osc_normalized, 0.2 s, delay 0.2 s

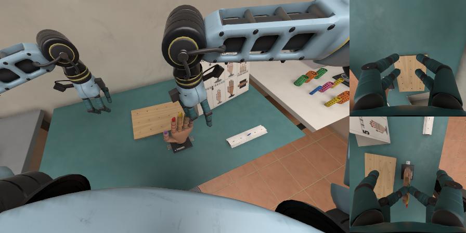R 353 -25 264, 12 -18 -98, -85 -53 0, 112, tips 19 -66 131, 19 66 131, -19 7 127, -19 -6 127. L 388 323 199, 0 0 -100, 95 31 0, 33, tips 19 24 131, 19 -25 131, -19 -24 131, -19 24 131. Base. Camera 121 9 566, 55 6 -83, 10 -99 0

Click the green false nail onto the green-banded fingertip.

[0.004, 0.001, 0.033, 0.000, 0.000, 0.000, -1.00, 0.000, 0.000, 0.000, 0.000, 0.000, 0.000, 0.000, 0.000, 0.000, 0.000, 0.000, 0.000, 0.003, 0.000, -0.001, 0.000, 0.000, 0.000, 0.42, 0.000, 0.000, 0.000, 0.000, 0.000, 0.000, 0.000, 0.000, 0.000, 0.000, 0.000, 0.000, 0.000, 0.000, 0.000]
